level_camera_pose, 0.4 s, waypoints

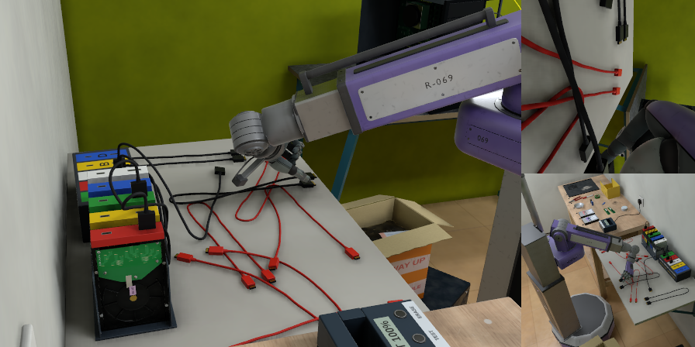R 98 556 1162, 74 65 16, -25 4 97, 3, tips 15 31 122, 16 66 123, 7 32 73, -8 29 66, -17 31 59. Base. Camera 604, 1 43 90, 100 -2 0
R525639541574565516475504597003t500500500i500500500m500500500r500500500l500500500 B500500500

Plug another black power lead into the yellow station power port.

R523636541574565516475504597000t502513496i501489498m500501501r500500499l500500501
